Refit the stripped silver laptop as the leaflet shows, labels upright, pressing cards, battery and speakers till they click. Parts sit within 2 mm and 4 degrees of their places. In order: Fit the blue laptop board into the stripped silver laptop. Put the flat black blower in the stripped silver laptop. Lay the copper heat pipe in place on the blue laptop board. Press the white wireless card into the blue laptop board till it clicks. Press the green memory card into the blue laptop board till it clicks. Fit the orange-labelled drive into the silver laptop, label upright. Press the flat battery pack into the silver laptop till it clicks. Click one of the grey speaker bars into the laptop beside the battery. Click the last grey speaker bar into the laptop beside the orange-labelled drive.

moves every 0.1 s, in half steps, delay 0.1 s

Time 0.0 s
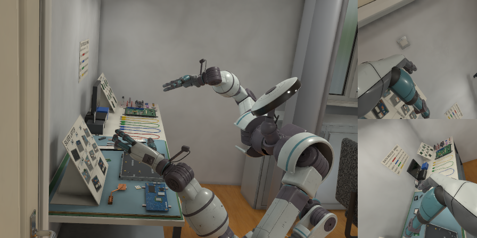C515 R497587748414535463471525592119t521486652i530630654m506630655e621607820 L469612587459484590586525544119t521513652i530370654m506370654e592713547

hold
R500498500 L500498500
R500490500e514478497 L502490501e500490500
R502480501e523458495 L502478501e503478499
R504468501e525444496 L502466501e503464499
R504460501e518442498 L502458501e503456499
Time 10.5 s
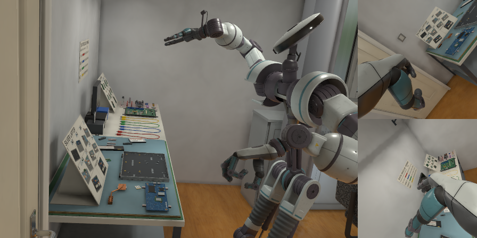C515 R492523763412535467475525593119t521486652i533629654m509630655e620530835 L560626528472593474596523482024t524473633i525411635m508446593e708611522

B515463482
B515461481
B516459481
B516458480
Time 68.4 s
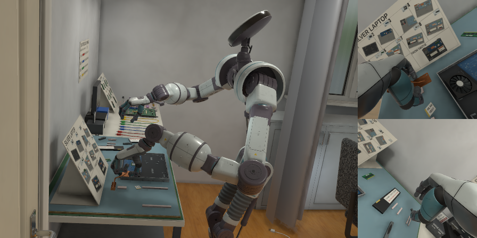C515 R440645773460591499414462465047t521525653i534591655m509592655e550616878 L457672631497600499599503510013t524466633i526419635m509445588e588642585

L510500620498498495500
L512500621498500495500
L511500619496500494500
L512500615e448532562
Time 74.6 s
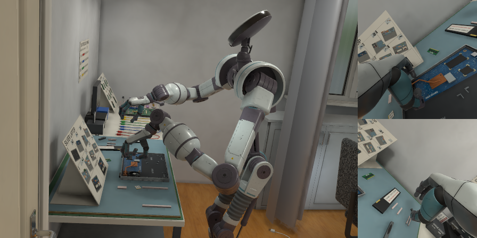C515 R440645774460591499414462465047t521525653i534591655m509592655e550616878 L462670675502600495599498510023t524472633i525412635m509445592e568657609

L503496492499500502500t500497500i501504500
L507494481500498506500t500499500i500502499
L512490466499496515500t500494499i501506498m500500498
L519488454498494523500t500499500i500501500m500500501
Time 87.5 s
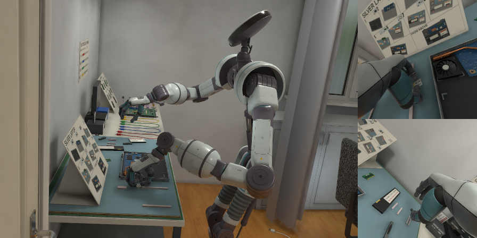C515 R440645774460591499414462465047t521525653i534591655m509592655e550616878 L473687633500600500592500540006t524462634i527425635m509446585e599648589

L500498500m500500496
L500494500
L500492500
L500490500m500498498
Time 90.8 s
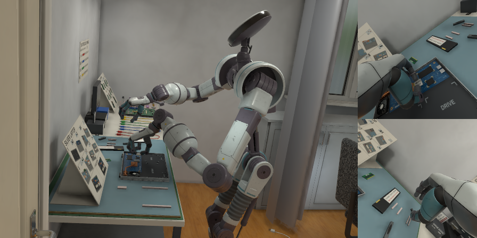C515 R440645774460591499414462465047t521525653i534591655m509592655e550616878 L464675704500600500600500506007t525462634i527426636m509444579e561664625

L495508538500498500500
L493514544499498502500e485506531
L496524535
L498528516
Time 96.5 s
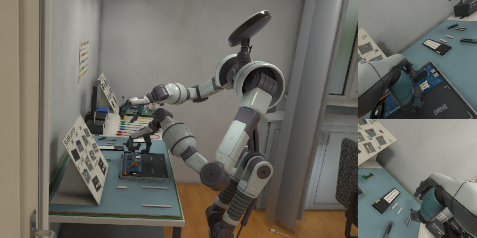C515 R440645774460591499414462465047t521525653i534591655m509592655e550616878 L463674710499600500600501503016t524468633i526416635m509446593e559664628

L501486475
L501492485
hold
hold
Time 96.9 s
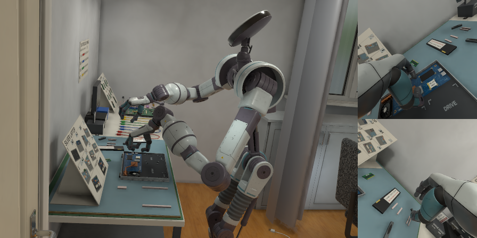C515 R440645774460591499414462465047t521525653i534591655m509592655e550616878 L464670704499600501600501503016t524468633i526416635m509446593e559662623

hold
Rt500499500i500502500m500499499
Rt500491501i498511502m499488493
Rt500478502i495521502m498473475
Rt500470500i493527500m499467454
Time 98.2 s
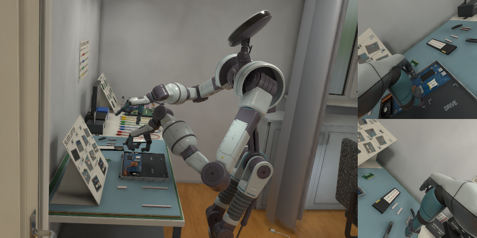C515 R440645774460591499414462465086t522486652i521629653m508555593e550616878 L464670704499600500600501503016t524468633i526416635m509446593e559662623

R492504480502492501500t500511501i500487502 L504492476
R486508463503486503500t500512501i500486501 L508486454500502506500
R481512446504480506500t500511500i500489500 L513480434498502512500
R475516434508470507500t500511500i500490500 L519472411498504518500e561472413
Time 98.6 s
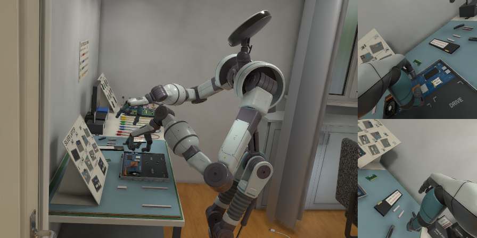C515 R438646769459591497418461459066t522498653i521614655m508555593e548618877 L464668698496600500600504502016t524468633i526416635m509446593e561661620

R471516426512462508500t500511500i500490497 L523466400498504523500e579462399
R469518425514456509500t500509498i501489491 L523464389498506525500e592452391
R471520426514454507500t501510492i502490486 L525468390496506524500e602444394
R472524430516452504500t502511484i503491484 L523470387494506523500e604434395
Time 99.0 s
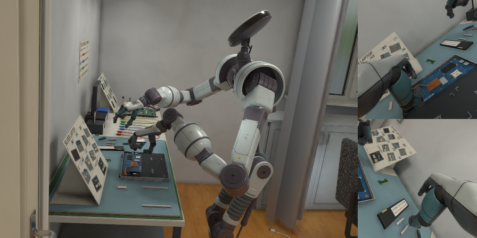C515 R432650754455589493434461436045t522512652i522599648m508555593e539621870 L468661678481598498598519499016t524468633i526416635m509446593e576654601

R471522432518452502500t502510483i502492490 L524470385494506523500e607420398
R472524435520452499500t501505490i501496496 L525474384493506521500e605406402
R472524437521452495500t500505495i500497499 L524476381491506518500e601392409
R471524439520452492500 L522476380489506513500e589378413
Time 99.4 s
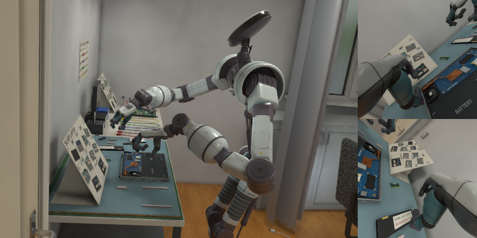C515 R426654740456589491459471413029t524524635i525590635m508555593e525616864 L472655655466594494594534493016t524468633i526416635m509446593e596638581

R471528439521452488500i500499500 L522480378488506509500
R471528439520452486500 L520482378488506504500
R471526439521452484500i500498500m500500499 L520482378487504502500
R475526444518456481500t500501500i500499500 L519486388488504498500
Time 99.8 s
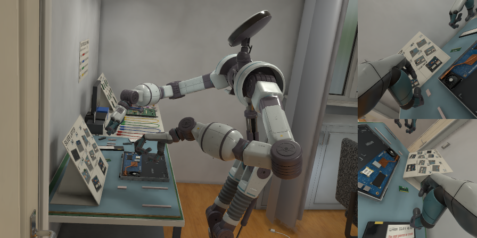C515 R421660728465593491489486402025t524527633i525589635m508555593e508609852 L476651630461591488592538486016t524468633i526416635m509446593e613612564

R478524450515462482500i500501500 L517488398491502495500
R478524454515466482500i500501500 L513490409491502495500e501330467
R478524456512470483500 L510492425493502495500e479324475
R479524457511472483500 L510494438494502494500e467336486
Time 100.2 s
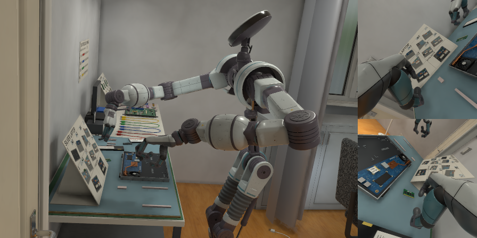C515 R417665718479598494515497401024t524528633i525589635m508555592e494609835 L480649610463591482592534482016t524468633i526416635m509446593e618580556

R478526456511472483500 L509496439496500494500
R477530451511472481500 L509494439495500496500
R478528450511474483500 L511496446497500497500
R481524453508478484500 L508496460
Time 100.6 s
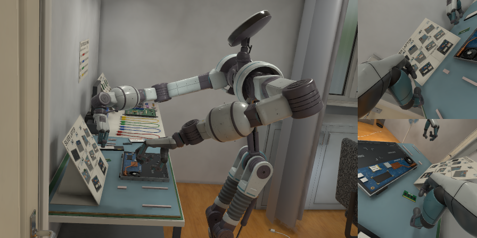C515 R413671710493600497533499406024t524528633i525589635m508555592e485609814 L481648599465591479593531480016t524468633i526416635m509446593e613552554

R486520463506484489500 L506498479
R491514478505490493500 L503500492498500499500
R496508488
hold
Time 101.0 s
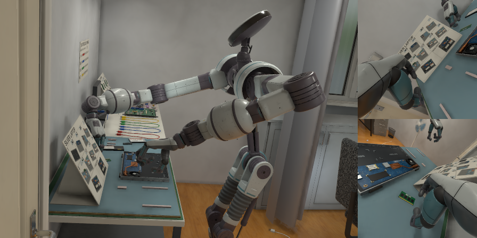C515 R411675703500600500543500410024t524528633i525589635m508555592e480608796 L482648594466592478593530480016t524468633i526416635m509446593e613546555

hold
R500500500
L501500498
hold
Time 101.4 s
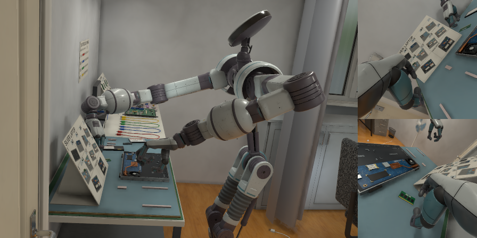C515 R411675703500600500543500410024t524528633i525589635m508555592e480608795 L483648594466592478593530480016t524468633i526416635m509446593e613546555

hold
hold
R507506498
R517512493
R534524489
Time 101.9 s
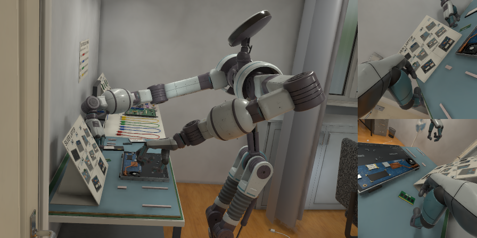C515 R411675702500600500543500410024t524528633i525589635m508555592e480608795 L483648594466592478593530480016t524468633i526416635m509446593e613546555

R543530488e511518523
R539538491
R528540493
R515534495
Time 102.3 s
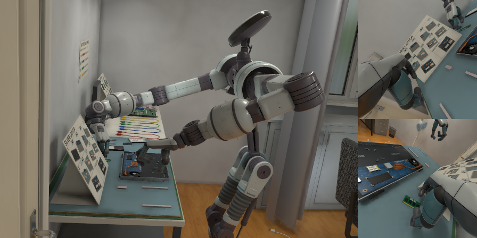C515 R418681700500600501543501410024t524528633i525589635m508555592e482612798 L483648594466592478593530480016t524468633i526416635m509446593e613546555

R505526498
R500516500
R500514500
R500508500
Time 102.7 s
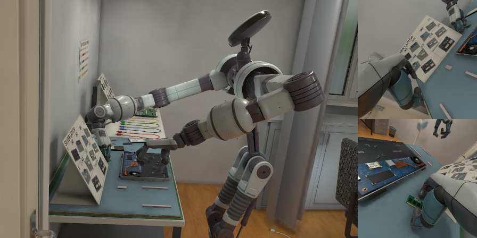C515 R420686700500600500543500410024t524528633i525589635m508555592e483615798 L482648594466592478593530480016t524468633i526416635m509446593e613546555

hold
hold
hold
R500504500t500502500i500499500
Rt500505500i500496501
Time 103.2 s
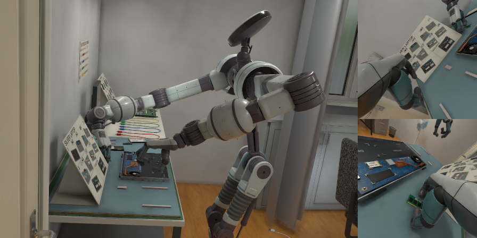C515 R420687700500600500543500410024t524528633i525588635m508555592e484615797 L483648594466592478593530480016t524468633i526416635m509446593e613546555

hold
Ri500496501
Rt500502500i501495500
Ri501495500
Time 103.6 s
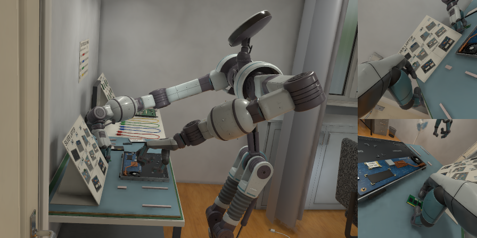C515 R420687699500600500543500410017t524533633i525585635m508555592e484615797 L483648594466592478593530480016t524468633i526416635m509446593e613546555

Rt500502500i501495500
Rt500502500i500495500
Rt500503500i500495500
Rt500503500i500495501
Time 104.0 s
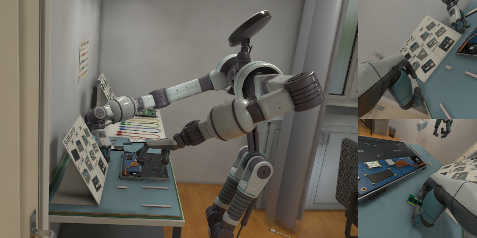C515 R420687699500600500543500410012t524535633i526580635m508555592e484616797 L483648594466592478593530480016t524468633i526416635m509446593e613546555

Rt500500499i500499500
Rt501504498i501495498m501500498
Rt501507496i502492496m501500496
Rt501508496
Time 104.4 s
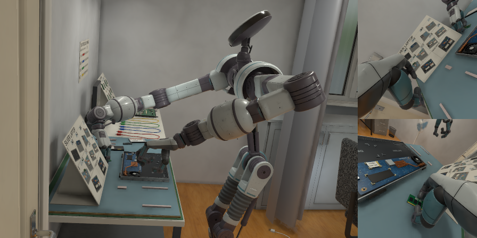C515 R420687699500600500543500410012t524535633i526580635m509555591e484615797 L483648594466592478593530480016t524468633i526416635m509446593e613546555

Rt501510496i502490496m500500496
Rm500500496
Rm500500496
Rm500500496
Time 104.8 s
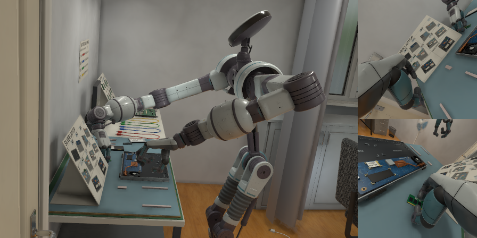C515 R420687699500600500543500410012t525535633i527579635m509555586e483615797 L483648594466592478593530480016t524468633i526416635m509446593e613546555

hold
Ri501490496m500500496
R499500502
R499496502m500501497
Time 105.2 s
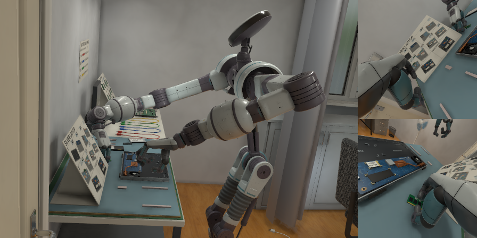C515 R420687699500600500543500410012t525535633i527579635m509555581e484615797 L483648594466592478593530480016t524468633i526416635m509446593e613546555

R499492502
R500490500
R500486500
R500482500
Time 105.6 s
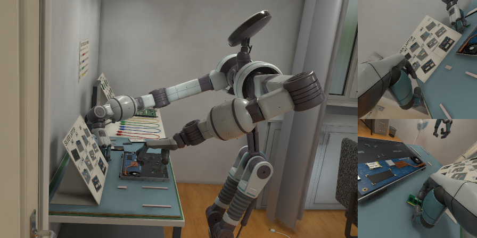C515 R420686700500600500543500410012t525535633i526579635m509556579e483615798 L482648594466592478593530480016t524468633i526416635m509446593e613546555

R502468505
R510452512e496478530
R524448534
R541460564
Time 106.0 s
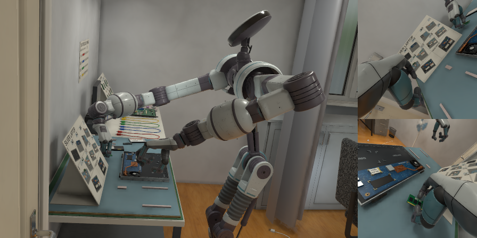C515 R421678701500600500543500410012t525535633i526579635m509556579e483613801 L482648594466592478593530480016t524468633i526416635m509446593e613546555

R557482589
R565494602
R569498605e549496618
R570504606e554492615
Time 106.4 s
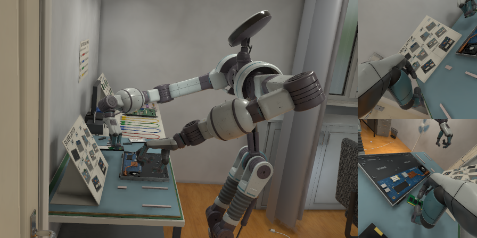C515 R433674718499600500543501410012t525535633i526579635m509556579e489612821 L482648594466592478593530480016t524468633i526416635m509446593e613546555

R569502603e558488610
R571502604
R566504600
R561512592
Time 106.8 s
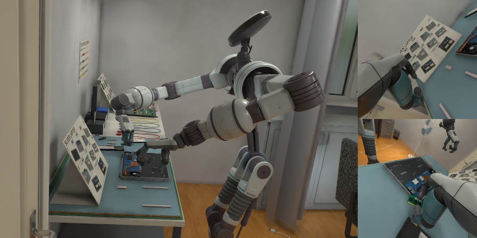C515 R446674739499600500543501410012t525535633i526579635m509556579e500610843 L482648594466592478593530480016t524468633i526416635m509446593e613546555

R546528572
R530544547
R517552525
R507546511e506510500
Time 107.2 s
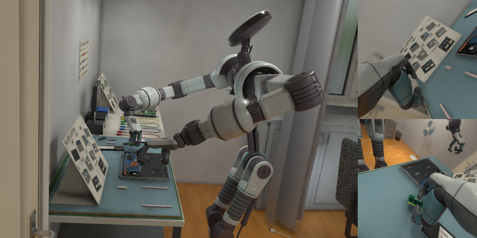C515 R455680751500600500543500410012t525535633i526579635m509556579e511609856 L483647594466592478593530480016t524468633i526416635m509446593e613546555

R501534503e499506496
R498522499
R500516500
hold
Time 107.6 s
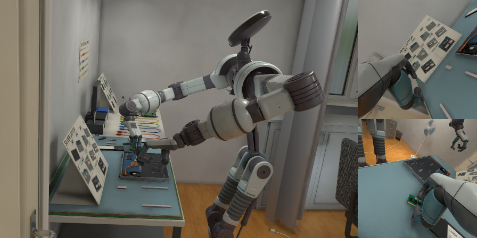C515 R455687752500600500543500410012t525535633i526579635m509556579e512611856 L483648594466592478593530480016t524468633i526416635m509446593e613546555

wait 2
R500500500
Rt501508497i501493497
Rt500503499i500497499
Rt500499500i500501500
hold
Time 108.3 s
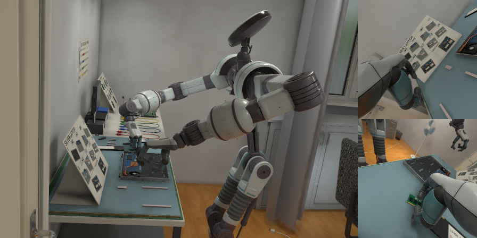C515 R455687752500600500543500410013t525535634i526579635m509556579e512611856 L483648594466592478593530480016t524468633i526416635m509446593e613546555

R500500500t500499500i500502500
Rt500498500
Rt500496500i499503500
Rt500494500i499507500m500499504
Rt500496500m500500507
Rt500499500m500500507
